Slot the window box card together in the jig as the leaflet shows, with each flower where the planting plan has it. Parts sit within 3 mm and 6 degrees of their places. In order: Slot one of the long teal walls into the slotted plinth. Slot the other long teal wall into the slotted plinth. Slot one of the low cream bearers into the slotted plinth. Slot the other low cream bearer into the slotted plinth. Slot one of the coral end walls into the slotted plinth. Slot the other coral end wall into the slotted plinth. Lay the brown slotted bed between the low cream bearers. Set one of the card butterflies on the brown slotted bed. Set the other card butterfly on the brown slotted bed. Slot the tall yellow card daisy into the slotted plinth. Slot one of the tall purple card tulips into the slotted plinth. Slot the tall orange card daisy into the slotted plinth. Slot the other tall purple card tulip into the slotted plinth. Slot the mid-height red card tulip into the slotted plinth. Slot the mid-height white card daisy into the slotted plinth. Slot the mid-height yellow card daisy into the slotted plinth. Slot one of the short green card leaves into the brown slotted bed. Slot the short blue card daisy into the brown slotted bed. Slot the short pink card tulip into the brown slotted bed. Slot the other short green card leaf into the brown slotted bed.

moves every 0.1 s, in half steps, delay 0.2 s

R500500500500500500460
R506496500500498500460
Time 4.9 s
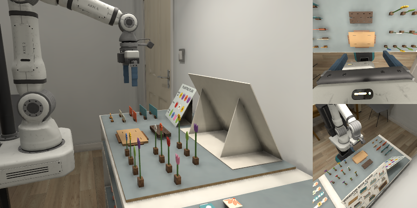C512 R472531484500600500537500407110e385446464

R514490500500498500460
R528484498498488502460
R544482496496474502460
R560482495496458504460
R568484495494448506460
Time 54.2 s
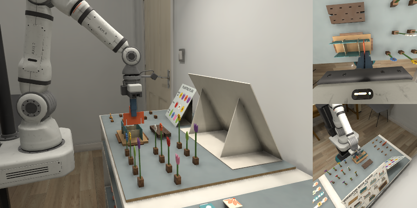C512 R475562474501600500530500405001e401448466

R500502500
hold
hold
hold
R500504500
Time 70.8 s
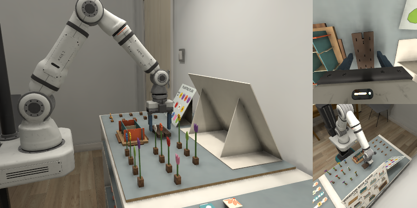C512 R502585499500600500596500529074e437462479

R500500500500500500460
R500500500500500500460
R500498500500500498460
R500498500500500500460
R500500500500500500460
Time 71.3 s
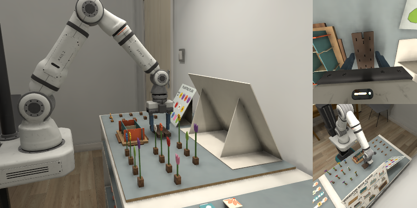C512 R502585499500600500596500529059e437462479

R500500500500500500490
R500500500500500500490
R500500500500500500490
hold
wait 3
R500496500
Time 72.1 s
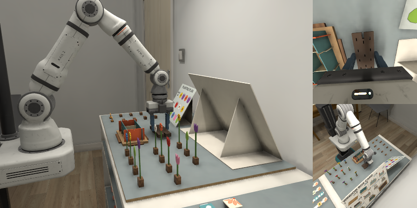C512 R502585499500600500596500529056e437462479

R500492500
R500492500
R498490500
R496478498
R490462496
R472444490
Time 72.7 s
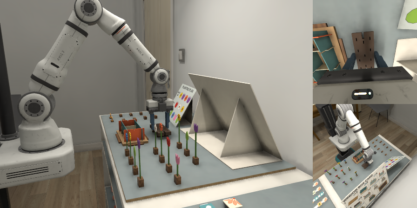C512 R501583499500600500596500529056e436461479

R448434483498500504500
R420440475496500506500
R402456469494500508500
R402476469494500508500
R414490473494500506500
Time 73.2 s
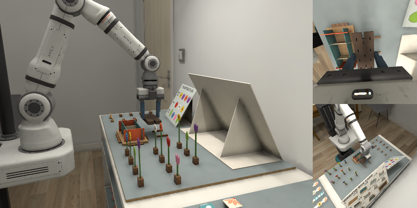C512 R489569495498600498596502529056e422454475

R436506481
R458514488
R478514492
R492510496
hold
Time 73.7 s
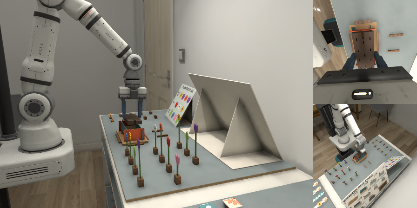C512 R471568489495600495596506529056e407449471

hold
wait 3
R500504500500500502500
R498510500
R500510500
R500508500
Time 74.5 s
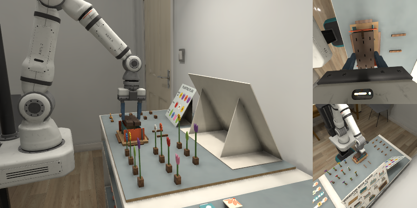C512 R471569489495600495595507529056e407449471

R502504504
R502504506
R502504504
R500506500502498498500
R500508498504500494500
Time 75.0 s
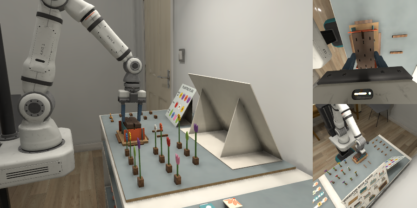C512 R471572490494600495595507529056e409449472

R498508498506500492500
hold
hold
hold
R500504500502500498500
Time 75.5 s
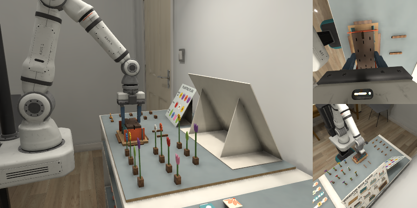C512 R471573489498600498595502530056e408449471

R498506498504500496500
R498506498
R498504500
R500504500
hold
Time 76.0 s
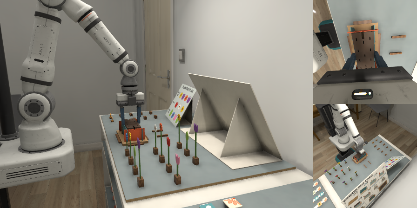C512 R470574489500600500595500530056e408449471

hold
R500500500500500500510
hold
hold
hold
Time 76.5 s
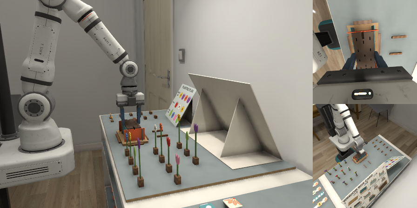C512 R471574489500600500595500530056e408449471

hold
R500500500
R500498500
R500492500
R496482506
R490476518
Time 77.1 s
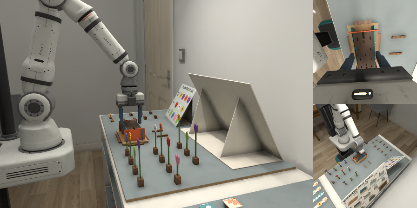C512 R471574489500600500595500530066e408449471

R478478540500500500460
R465488568500500500460
R451498593500500500460
R443506611
R439512617500500500460
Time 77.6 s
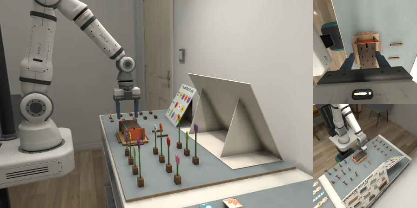C512 R465570500500600500595500530061e403448471

R439516619
R439516619
R439514619
R443516609
R451520595
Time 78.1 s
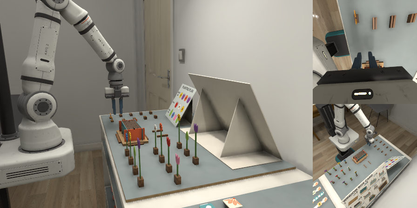C512 R449573531501600499595500530016e403449481

R463524574
R475526552
R486524530
R494518512
hold
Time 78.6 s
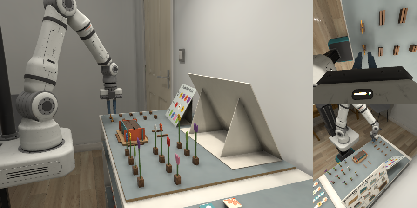C512 R438579550500600499595500530016e404453495

R500502500
hold
hold
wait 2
R500512500
R500524498
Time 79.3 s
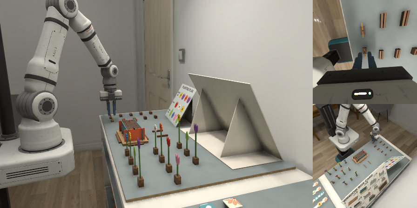C512 R438581551500600500595500530016e405454497

R500526498
R500518500
hold
R500504500
R500500500
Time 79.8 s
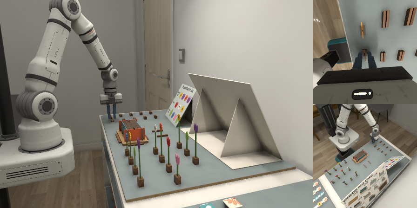C512 R438586551500600500595500530016e407455500

R500500500502500500484
hold
R500500500500500500500
R500498500
hold
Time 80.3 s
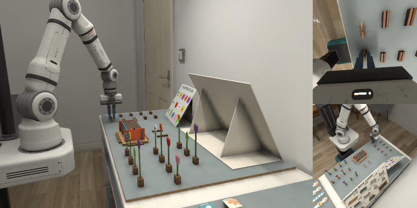C512 R438586551500600500595500530006e407455500

hold
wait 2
R500494500
R500486500
R500482500
R500482500
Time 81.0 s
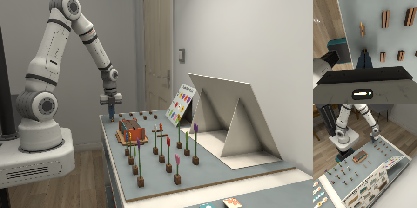C512 R438585551500600500595500530001e407455500

R502474498
R504462490
R512448470
R525442446
R539452418
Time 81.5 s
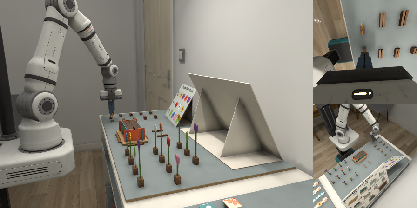C512 R438579551500600500595500530001e404453495

R549470399
R553484387
R553490383
R555492383
R555492383
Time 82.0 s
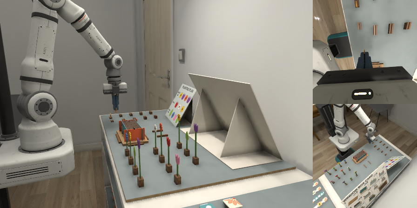C512 R449568529500600501595500530001e400448478

R555492383
R555492383
R555494387
R553494393
R545500404
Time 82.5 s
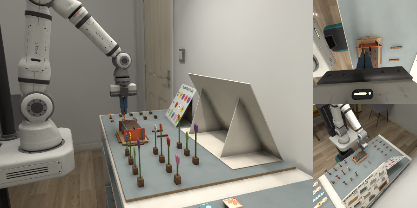C512 R463566498500600501595500530001e398447469

R537506420
R529514442
R520520462
R510518480
R504510492
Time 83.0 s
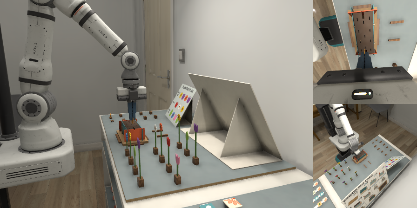C512 R474566475500600501595500530001e403448466

R500504500
hold
hold
hold
hold
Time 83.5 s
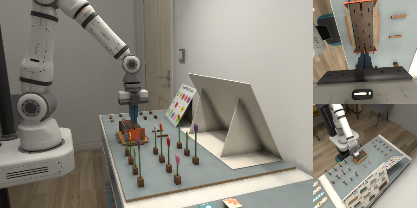C512 R476569473500600500595500530001e406448466

R500506500
R502512500
R502514500
R500512500
R498510500
R500510500
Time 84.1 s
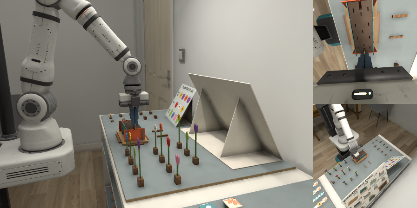C512 R476571473500600500595500530001e408449466

R500510500
R500508500
R500504500
hold
hold
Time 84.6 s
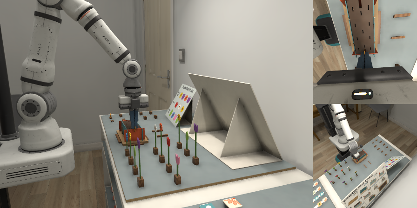C512 R476574473501600500595500530001e410449467

R500504500500500500511
hold
hold
hold
hold
hold
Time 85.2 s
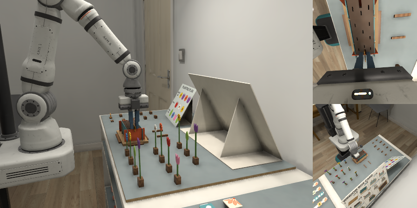C512 R476574473500600500595500530012e410449467

R500494500
R500486500
R500480500
R500480500
R498478506
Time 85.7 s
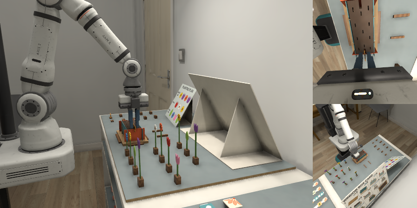C512 R476572473501600500595499530012e409449466

R490474520
R480478544500500500504
R467490574
R455504600
R447512617
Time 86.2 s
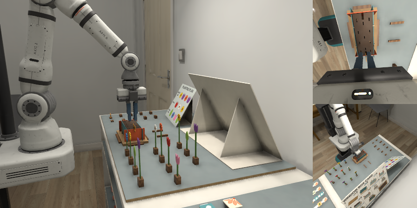C512 R473567480501600500595499530016e403448467

R445516625
R443518627
R443520627
R443518627
R443518627
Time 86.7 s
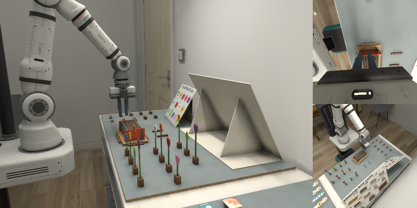C512 R459570511501600499595499530016e401448473

R443518627
R445520627
R447518627
R449518617
R455518604
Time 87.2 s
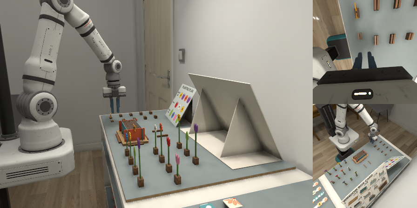C512 R443575544501600499595500530016e404451488

R465518582
R473516562
R482514542
R492510522
R498506508
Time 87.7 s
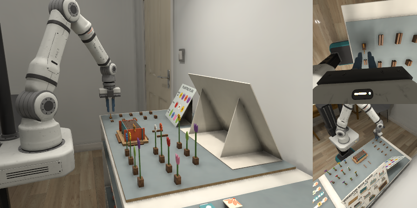C512 R433579566500600500595500530016e405456504

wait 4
R500500500
hold
hold
R500512500
R500524500
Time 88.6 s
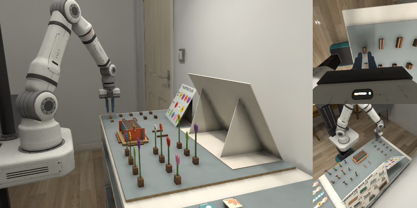C512 R433581568500600500595500530016e405458506

R500526500
R500518500
R500510500
hold
hold
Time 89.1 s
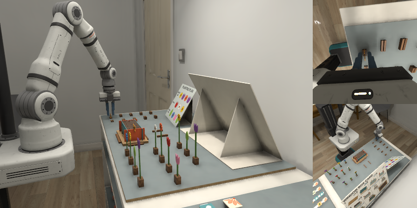C512 R433585568500600500595500530016e406459509

R500498500500500500484
hold
hold
hold
hold
R500500500
